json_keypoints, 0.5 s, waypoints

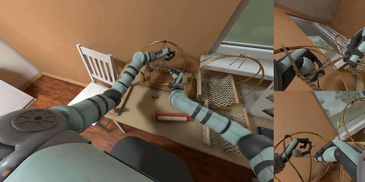R 595 38 941, 63 77 -11, 77 -60 23, 0, tips 12 37 105, 17 42 105, 4 39 106. L 672 49 972, 47 -70 -54, -30 44 -84, 0, tips 15 -33 91, 16 -43 92, 5 -38 53. Base. Head 24 49. Camera 132 31 1353, 50 27 -83, 40 -91 -5
{"right": {"points": [519.2, -54.0, 954.0, 587.1, 44.3, 939.0, 602.4, 32.4, 943.7], "thumb": [11.7, 36.8, 105.3], "index": [17.4, 41.5, 105.3], "middle": [4.2, 39.0, 105.9]}, "left": {"points": [616.5, 133.5, 1036.7, 669.2, 53.6, 963.7, 675.3, 44.7, 980.6], "thumb": [14.7, -32.7, 91.1], "index": [16.0, -42.8, 92.0], "middle": [5.5, -37.6, 53.1]}, "base": [0.0, 0.0, 0.000], "head": [0.416, 0.851]}

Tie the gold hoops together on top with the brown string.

{"right": {"points": [507.5, -55.5, 957.3, 575.4, 42.8, 942.3, 590.7, 30.9, 947.0], "thumb": [13.5, 47.8, 101.8], "index": [16.6, 32.8, 102.4], "middle": [4.3, 35.5, 104.1]}, "left": {"points": [591.3, 175.0, 1041.4, 635.4, 101.4, 956.9, 641.6, 90.1, 972.4], "thumb": [15.6, -40.3, 86.7], "index": [17.5, -35.8, 87.7], "middle": [5.4, -37.7, 53.0]}}
